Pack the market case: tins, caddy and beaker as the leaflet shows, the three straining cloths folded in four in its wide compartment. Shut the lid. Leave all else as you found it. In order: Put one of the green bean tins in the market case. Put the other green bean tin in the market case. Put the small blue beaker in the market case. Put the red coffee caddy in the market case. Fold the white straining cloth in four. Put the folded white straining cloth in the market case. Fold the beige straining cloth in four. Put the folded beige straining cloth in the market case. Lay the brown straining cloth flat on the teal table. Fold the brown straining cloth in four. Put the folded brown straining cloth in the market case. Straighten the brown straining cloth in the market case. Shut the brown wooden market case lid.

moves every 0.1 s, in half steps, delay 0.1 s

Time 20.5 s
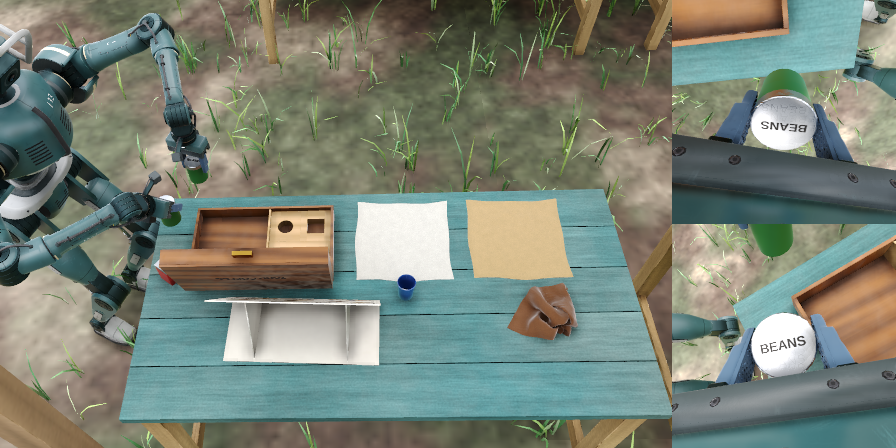C554 R364842518522576561594500467056e288801445 L377843553500600500406500533056e355774623

hold
R500500500
hold
B500502499
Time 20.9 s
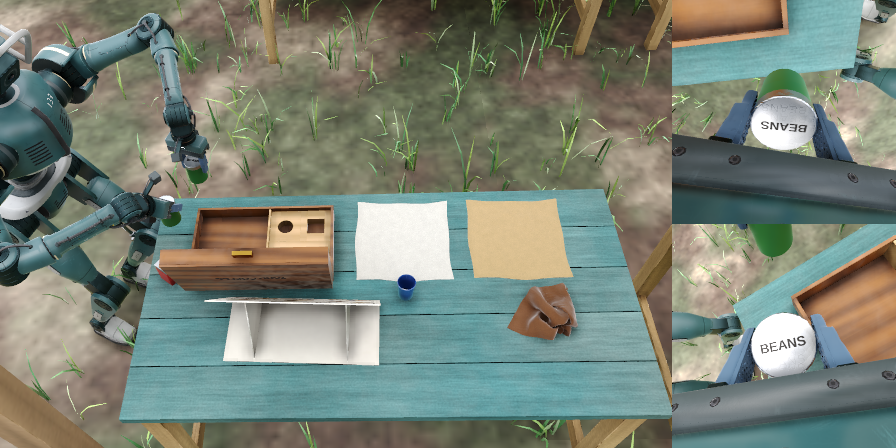C554 R364842518521577561594500467056e288800446 L377843553500600500406500533056e355774623

B501506498
B502511496
B502515494
B503519492
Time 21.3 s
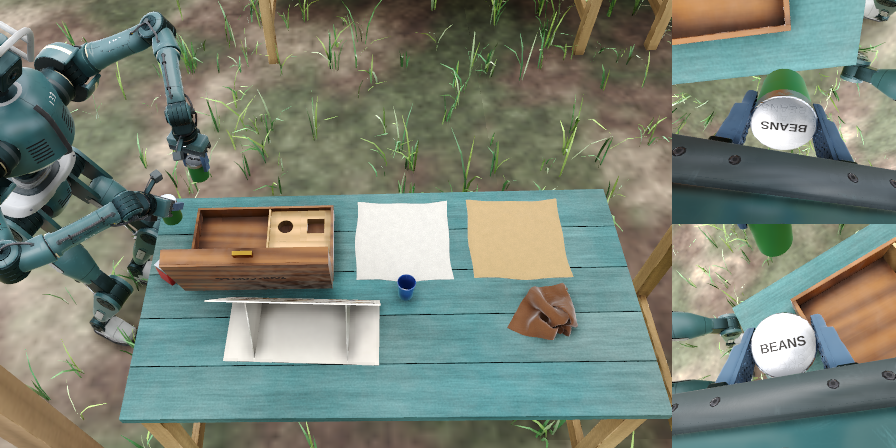C554 R366842520522577561594500466056e289800449 L379843555500600500406500534056e357774626

B504523490
B504527489
B505529488
B505532487
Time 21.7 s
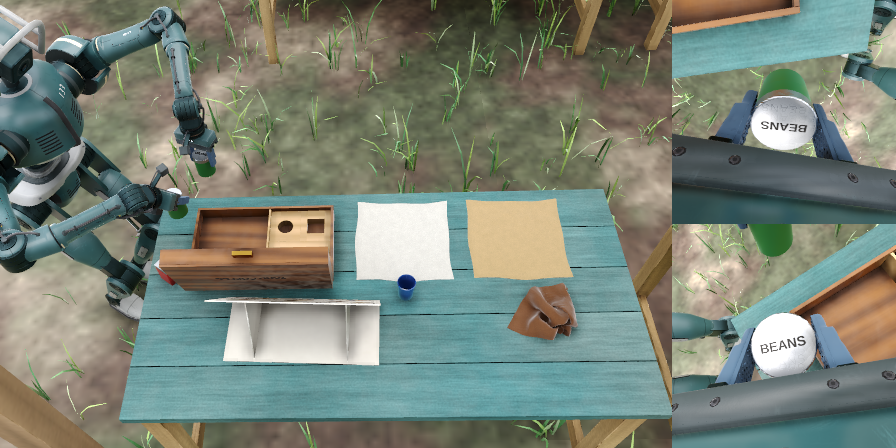C554 R369842525524577560593500463056e290800455 L383843560500600500407500537056e362774630

L500500500 B505534486
B506536485
B506537485
B506537485
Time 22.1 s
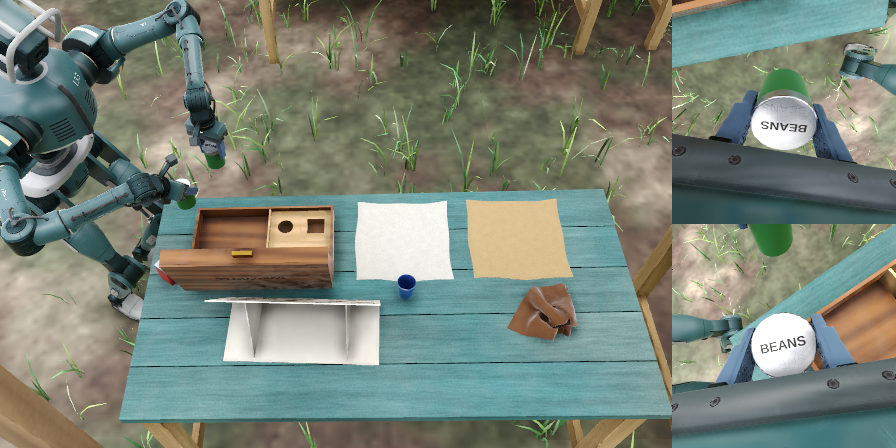C554 R374842534526577559591500459056e292800467 L390843568500600500409500541056e372774639

B506537485
B506537484
B506536485
B506535486
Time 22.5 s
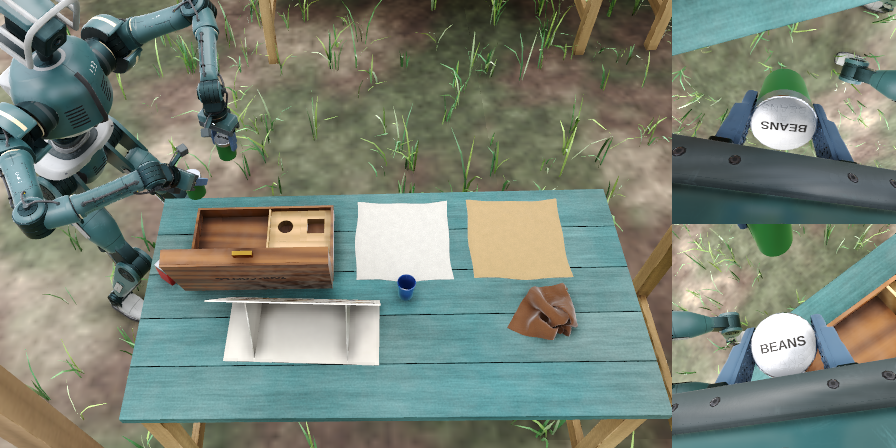C554 R381842542529577557589500455056e296800479 L398843576500600500411500545056e383774647

B506533487
B505530487
B504527488
B503524490
